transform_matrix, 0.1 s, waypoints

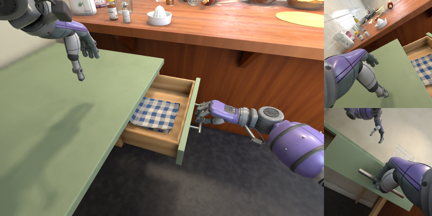R 577 -94 717, 18 67 -72, 19 69 69, 0, tips 13 39 123, 21 46 123, 4 48 122, -12 50 120. L 550 245 947, 9 0 -100, -99 -5 -9, 85, tips 15 3 124, 22 -96 126, 4 -97 125, -13 -97 122. Base. Head 6 46. Camera 208 7 1149, 69 7 -72, 10 -100 0
right matrix: -0.966 0.189 0.179 0.577 0.260 0.694 0.671 -0.094 0.002 0.694 -0.720 0.717; gripper: 0.000; thumb: 0.013 0.039 0.123; index: 0.021 0.046 0.123; middle: 0.004 0.048 0.122; ring: -0.012 0.050 0.120
left matrix: 0.051 -0.995 0.090 0.550 -0.999 -0.051 0.002 0.245 0.002 -0.090 -0.996 0.947; gripper: 0.085; thumb: 0.015 0.003 0.124; index: 0.022 -0.096 0.126; middle: 0.004 -0.097 0.125; ring: -0.013 -0.097 0.122
base: 0.000 0.000 0.000
head: 0.100 0.800

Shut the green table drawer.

right matrix: -0.966 0.182 0.181 0.587 0.257 0.695 0.671 -0.044 -0.003 0.695 -0.719 0.723; thumb: 0.018 0.068 0.110; index: 0.020 0.036 0.117; middle: 0.005 0.047 0.121
left matrix: 0.044 -0.995 0.086 0.550 -0.999 -0.044 0.000 0.246 0.004 -0.086 -0.996 0.947; index: 0.021 -0.096 0.126; ring: -0.013 -0.098 0.122
base: 0.000 0.000 -0.001
head: 0.097 0.800
